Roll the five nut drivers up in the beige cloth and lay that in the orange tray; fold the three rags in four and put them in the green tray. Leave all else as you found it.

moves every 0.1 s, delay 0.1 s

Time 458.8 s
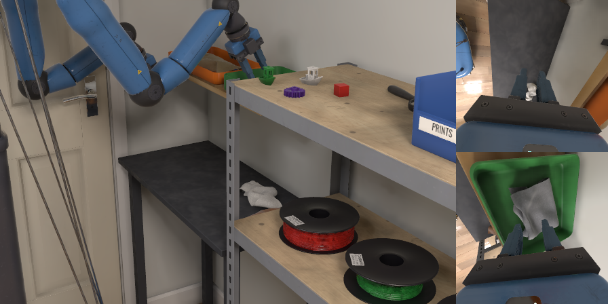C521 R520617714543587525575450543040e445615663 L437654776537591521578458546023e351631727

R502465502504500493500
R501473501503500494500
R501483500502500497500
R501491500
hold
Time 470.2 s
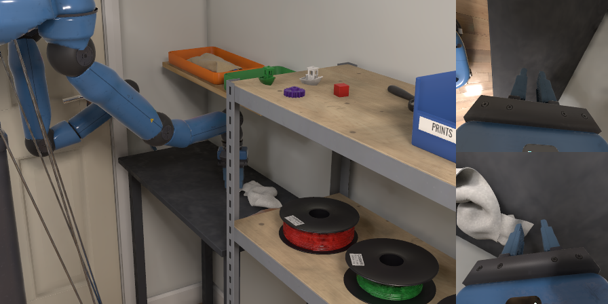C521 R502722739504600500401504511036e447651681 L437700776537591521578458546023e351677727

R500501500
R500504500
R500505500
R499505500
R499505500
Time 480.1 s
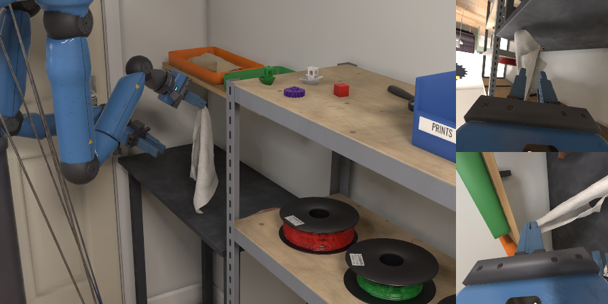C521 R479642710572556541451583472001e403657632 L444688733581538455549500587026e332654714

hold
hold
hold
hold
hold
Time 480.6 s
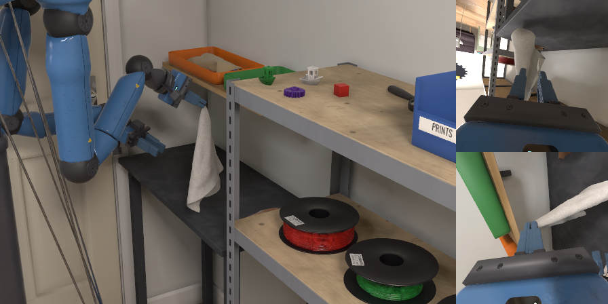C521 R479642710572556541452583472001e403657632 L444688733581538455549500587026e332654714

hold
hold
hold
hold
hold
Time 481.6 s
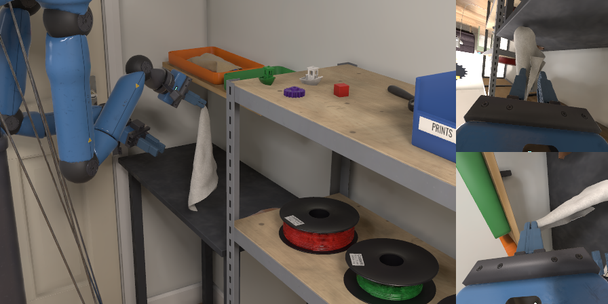C521 R479642710572556541452583472001e403657632 L444688733581538455549500587026e332654714

hold
hold
hold
hold
hold
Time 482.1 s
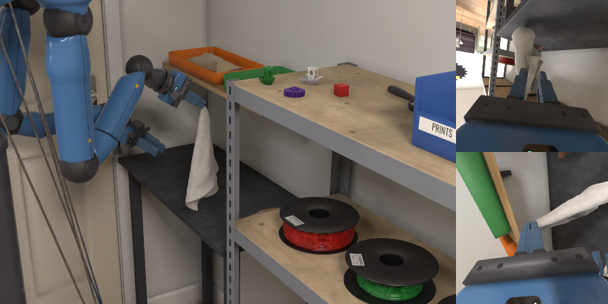C521 R479642710572556541452583472001e403657632 L444688733581538455549500587026e332654714

hold
hold
hold
hold
hold
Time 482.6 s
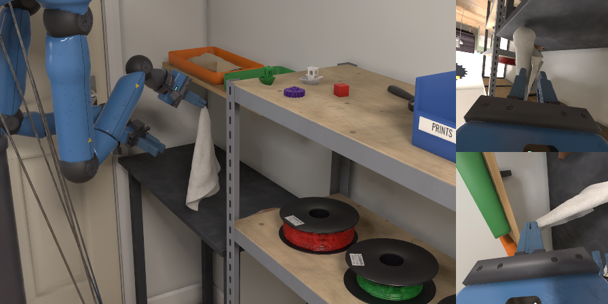C521 R479642710572556541452583472001e403657632 L444688733581538455549500587026e332654714

hold
hold
hold
hold
hold
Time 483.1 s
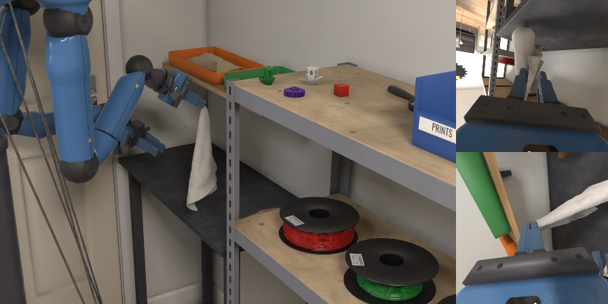C521 R479642710572556541452583472001e403657632 L444688733581538455549500587026e332654714

hold
hold
hold
hold
hold
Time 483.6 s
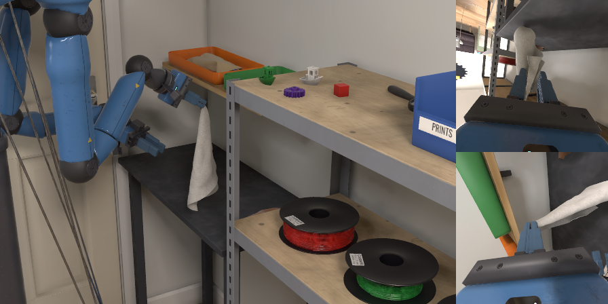C521 R479642710572556541452583472001e403657632 L444688733581538455549500587026e332654714

hold
hold
hold
hold
hold
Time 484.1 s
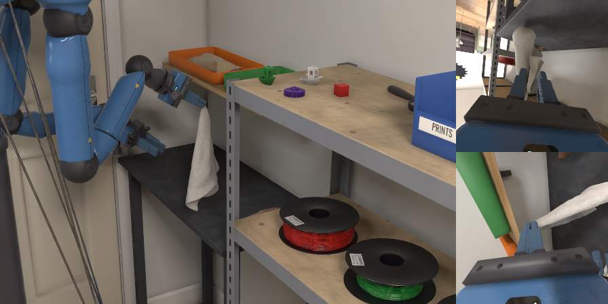C521 R479642710572556541452583472001e403657632 L444688733581538455549500587026e332654714

hold
hold
hold
hold
L502501499500499500500
L506502497500497500500
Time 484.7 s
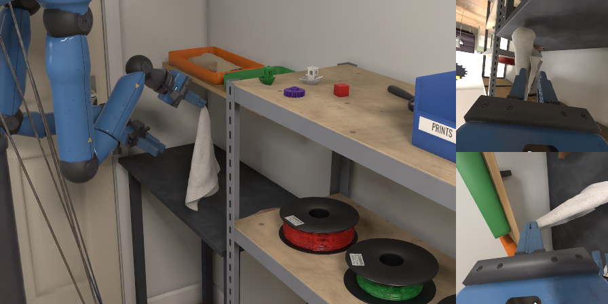C521 R479642710572556541452583472001e403657632 L444688733581538455549500587026e331654714

L512504495499495500500
L517506494499493499500
L520507493500492499500
L522507492500491499500
L522507492500491499500
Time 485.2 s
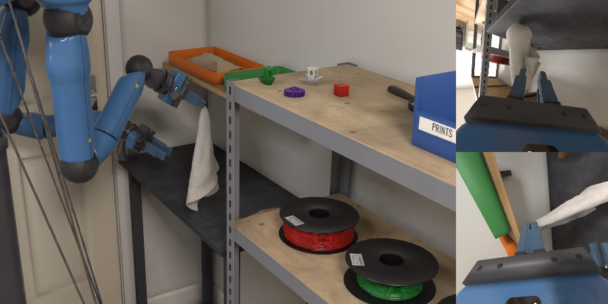C521 R479642710572556541452583472001e403657632 L453691729586537464538500592026e331655719

L522507493500491499500
L520507493499491499500
L518506493499492499500
L513504495500494499500
L508502497
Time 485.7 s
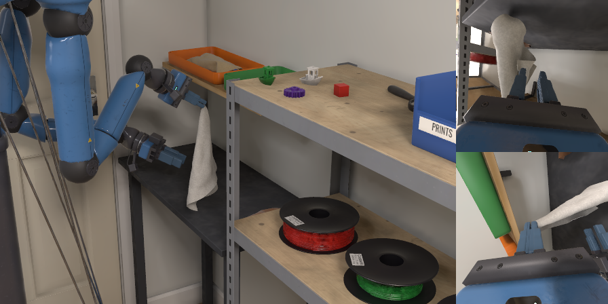C521 R479642710572556541452583472001e403657632 L464695725591535478523501597026e334656724

L503501498500499500500
L501500499500499500500
hold
hold
hold
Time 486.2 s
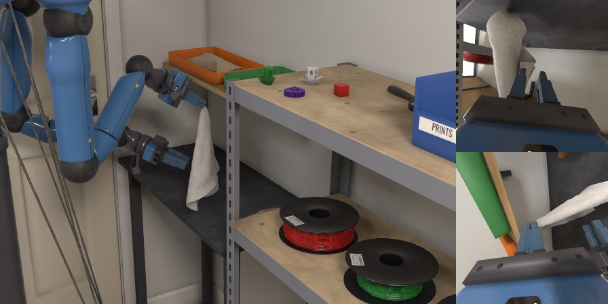C521 R479642710572556541452583472001e403657632 L465695724592534481521500598026e335656724

hold
L500500501
hold
hold
L500500500
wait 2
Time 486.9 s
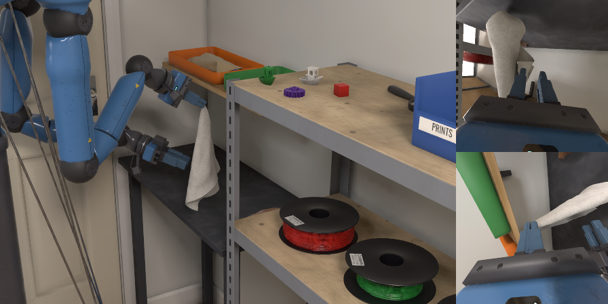C521 R479642710572556541452583472001e403657632 L465695725592534481521500598026e335656724

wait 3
L500501497500498500500
L500502494500497500500
L500503491500495499500
L500503488500493499500
L500502489500494499500
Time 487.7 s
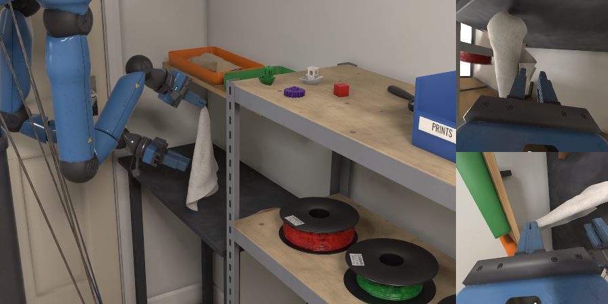C521 R479642710572556541452583472001e403657632 L466697722593534486514500599026e334656726

L500501492500496499500
L500501494500497499500
L500502494500497499500
L500501494499497499500
L502501494499497500500
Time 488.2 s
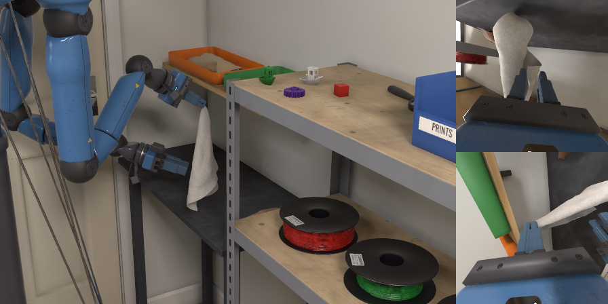C521 R479642710572556541452583472001e403657632 L466697717595532493507500600026e334656728

L505503493500497500500
L509503495500498499500
R500500500 L511503498
L511503500
L511503500
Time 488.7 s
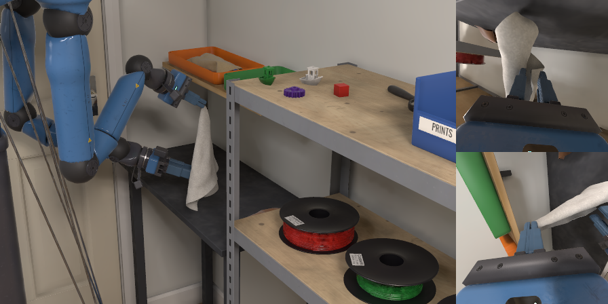C521 R479642710572556541452583472001e403657632 L470699715595531496504500600026e339657728

L511503500
L510504500
L509503499
L506502499
L503501500
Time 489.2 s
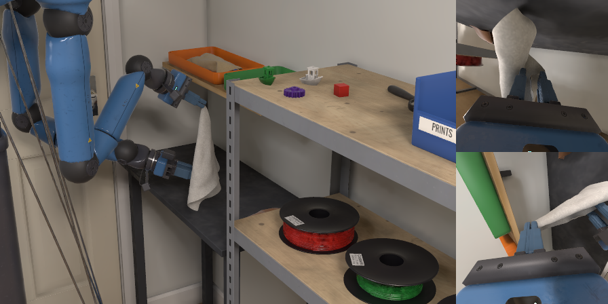C521 R479642710572556541452583472001e403657632 L475701715595531496504500600026e345657727

L501500500
hold
hold
hold
hold
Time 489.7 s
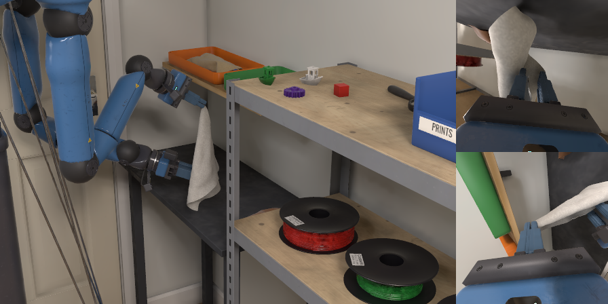C521 R479642710572556541452583472001e403657632 L476701715595531496504500600026e345657727

hold
hold
L500500500500499500491
hold
L501500499
L502500499
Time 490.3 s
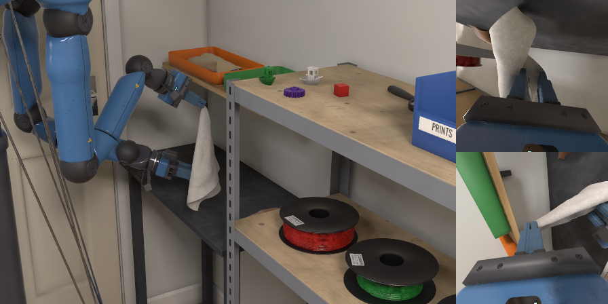C521 R479642710572556541452583472001e403657632 L476701715595531497503500600026e345657727

L502500499500500500491
L501500499
L500500499500500500495
hold
L500500500500501500497
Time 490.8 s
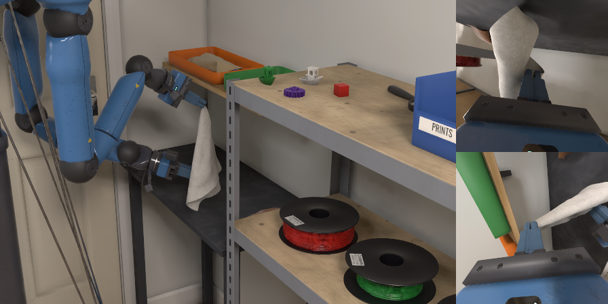C521 R479642710572556541452583472001e403657632 L477701714595531497503500600003e346657727

hold
hold
hold
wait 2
R500500500500499500500 L498499501501500501500
R500501500 L497498502502500501500
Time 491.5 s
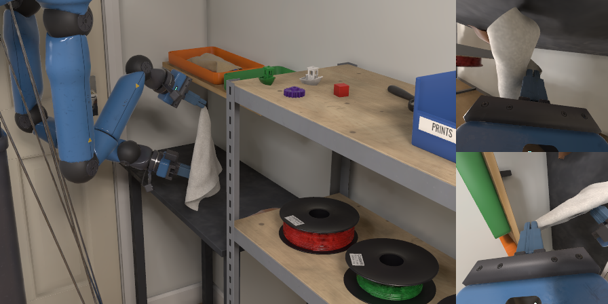C521 R479642710572556542452583472001e403657632 L477701714595531496504500600002e346657727

R499501499500498499500 L495497504503500502500
R499502499500497499500 L492496505505501504500
R499503498500497500500 L490495506506502506500
R498503498500497500500 L489495507507502506500
R498503499501497499500 L488495508508502506500
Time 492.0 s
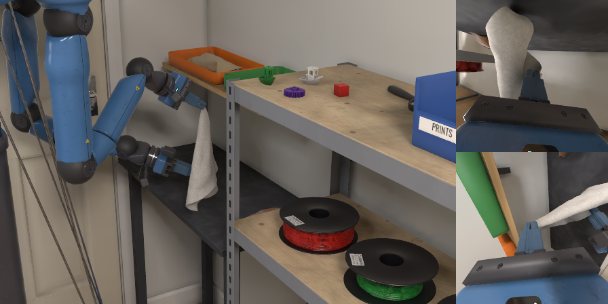C521 R479643709570556545453583470001e401657629 L473699717592539498506492600002e341657728

R499505499501496499500 L488494509508502506500
R499505498500496499500 L488493510509501506500
R498505497500496499500 L487492512511501505500
R497505497500495500500 L486491514513502504500
R497506497501494500500 L485491515515502503500
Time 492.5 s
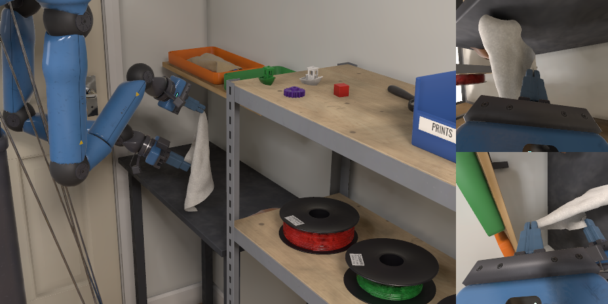C521 R478646708567554550457584467001e397657624 L465696723588548503511475596002e334656728

R497507497501494499500 L486490517516502503500
R497507498500495499500 L485489517516502503500
R496507497500495500500 L485489517516502503500
R496506497500494500500 L486489517515502503500
R497507497500494499500 L487488517515502503500
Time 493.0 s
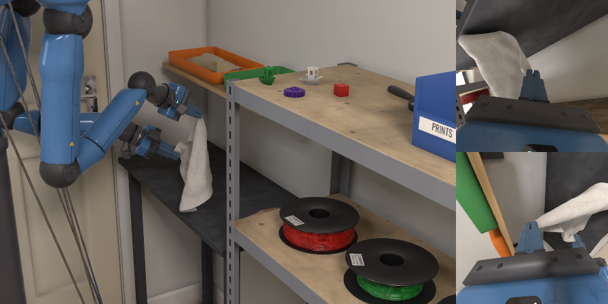C521 R476650707561554558461584463001e392655620 L457690732585551514517448584002e327654727

R497507497501494499500 L487487516516502504500
R497507497501494500500 L488485515516502504500
R497507497500494500500 L488484515516502504500
R497507497500494499500 L489483515515502505500
R496508497501494499500 L490482515515502505500
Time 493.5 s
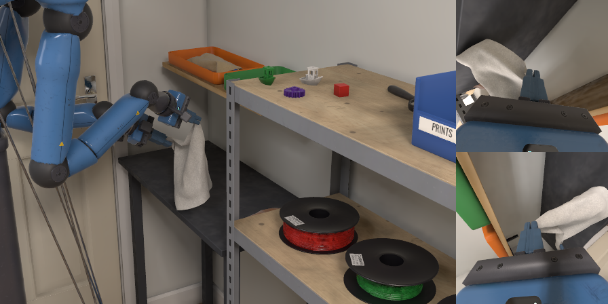C521 R474654705555553565466585460001e386654618 L450682741582551526526427564002e322653727

R496508497501494500500 L490481514515502505500
R497508496500494500500 L491479513515502506500
R497508497500493499500 L492477512515502506500
R498508497501493499500 L493475511515501506500
R498507497501495500500 L495476509513501506500
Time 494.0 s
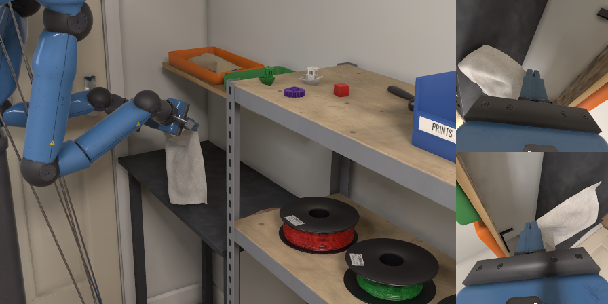C521 R472658703547551572472586457001e382653619 L445670748578551537536416540002e320652727

R498506498501496500500 L496479507511502505500
R499505499500497499500 L497485505508501504500
R499503499500498499500 L498491503504500502500
L500496501502500501500
hold
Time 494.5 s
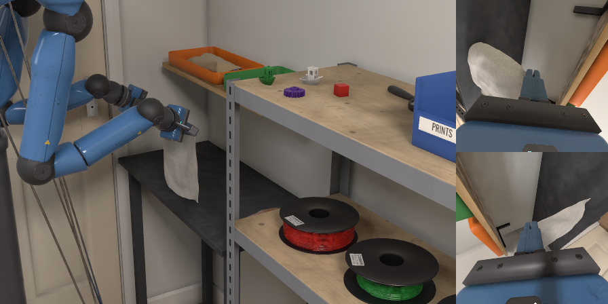C521 R472661702543550575476587456001e380653619 L443662751575550543543414526002e322653727

L500500500
hold
hold
hold
R500500500
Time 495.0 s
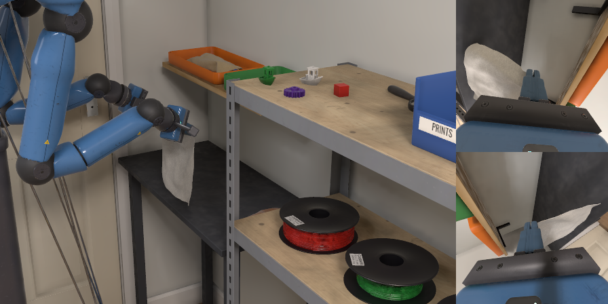C521 R471661702543550575476587456001e380653619 L443661751575550544543414526002e322653727

hold
hold
hold
hold
hold
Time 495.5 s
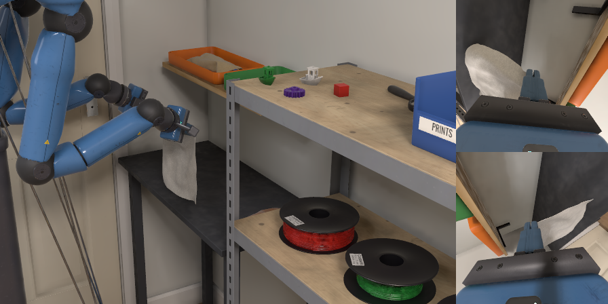C521 R472661702543550575476587456001e380653619 L443661751575550544543414526002e322653727

hold
hold
hold
hold
hold
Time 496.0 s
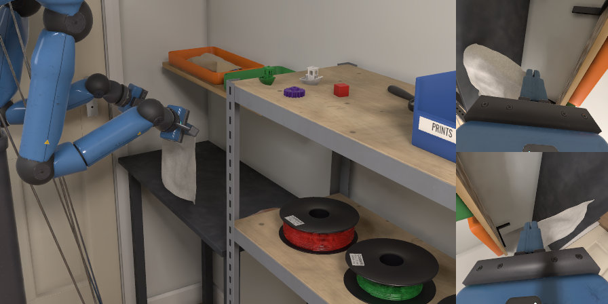C521 R472661702543550575476587456001e380653619 L443661751575550544543414526002e322653727

hold
hold
hold
hold
hold
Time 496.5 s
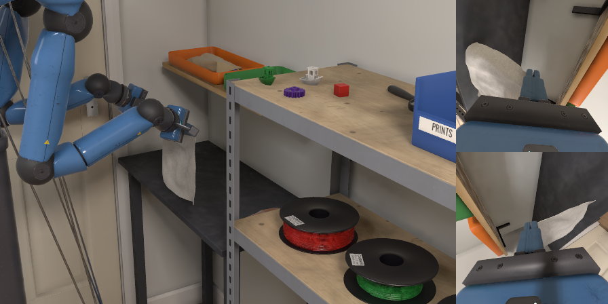C521 R472661702543550575476587456001e380653619 L443661751575550544543414526002e322653727

hold
hold
R499502499 L498502500
R499505498 L497505500
R500509497 L498508501
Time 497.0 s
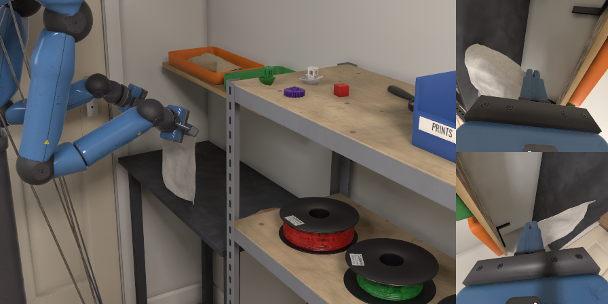C521 R471662702543550575476587456001e379653619 L443662751575550544543414526002e321653727

R502511497 L499511503
R506511500 L503512506
R511510504 L508510508
R514509506 L512508509
R515507508 L515506509
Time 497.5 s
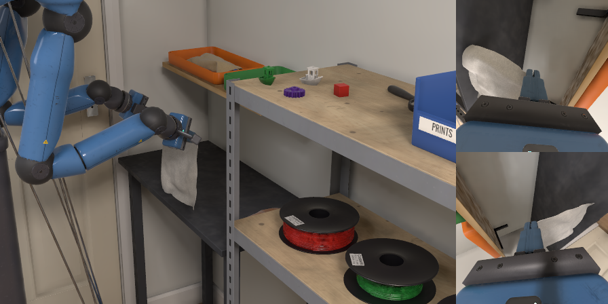C521 R475668702543550575476587456001e381654621 L445668754575550544543414526002e323653725

R516505509 L515506509
R516506509 L515507509
R515508509 L515508509
R515510509 L515510509
R515512509 L515512509
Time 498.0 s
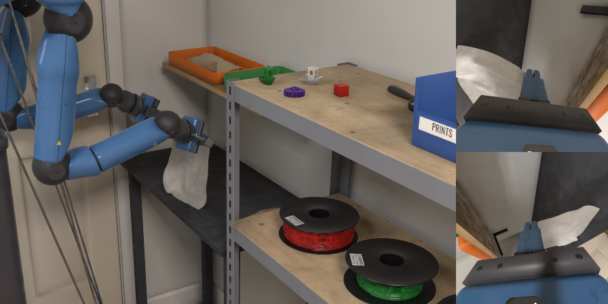C521 R484672708543550575476587456001e390656626 L453672759575550544543414526002e332655724

R515514509 L516514509
R516516509 L516515509
R516517509 L515516509
R516517509 L515518509
R515517509 L516518509
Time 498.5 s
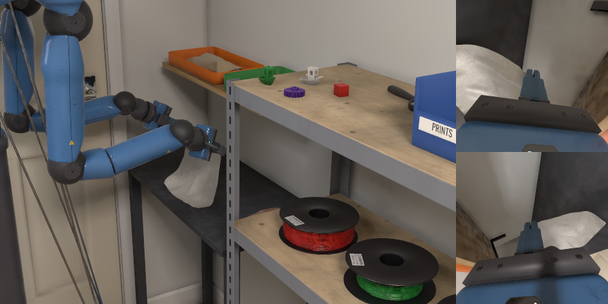C521 R492681713543550575476587456001e399657630 L462681764575550544543414525002e341657725

R516517510 L516517509
R517517510 L516517510
R517517510 L517516510
R517516510 L517516510
R517515510 L517516510
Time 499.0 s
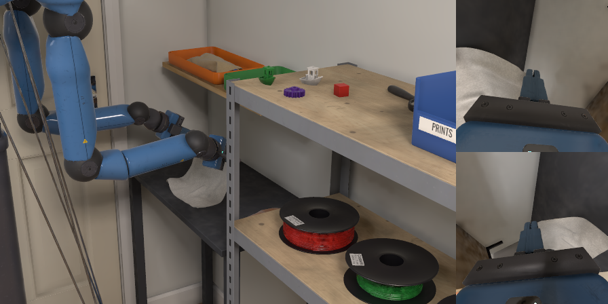C521 R502691718543550575476587456001e408657636 L472691770575550544543414526002e351657727

R517514510 L517515510
R516513509 L516512509
R514511508 L514510508
R510508506 L510508506
R506504503 L505505503
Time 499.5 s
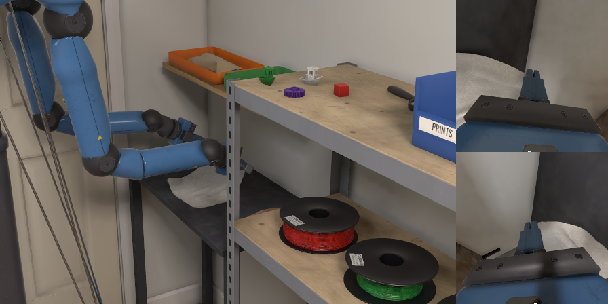C521 R511698724543550575476587456001e417656641 L481698775575550544543414526002e361656730

R502502501 L502501501
hold
hold
hold
hold
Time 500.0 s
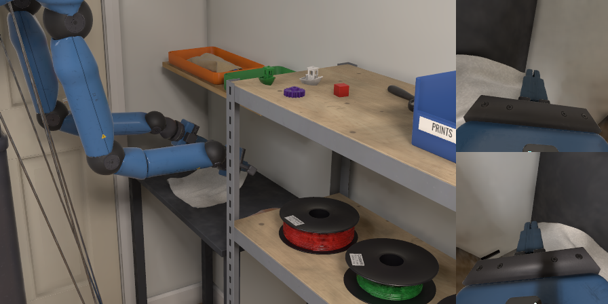C521 R512699724543550575476587456001e418656641 L482699776575550544543414526002e362656730

R497500498 L497500499
R493500496 L493500496
R488500493 L487500493
R483500491 L483500491
R481501490 L482502490
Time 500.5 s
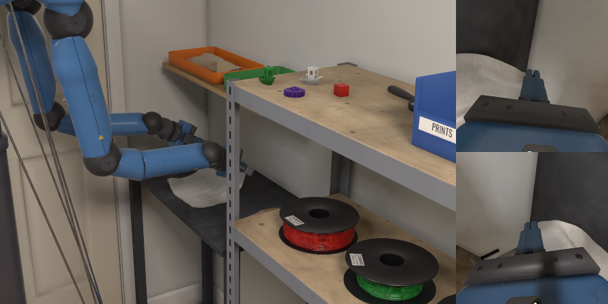C521 R508699722543550575475586456001e413657638 L478699774575551544544414526002e356657728

R481503489 L482503490
R482505490 L482505490
R483507490 L483507490
R484508491 L483508490
R485508491 L484508491
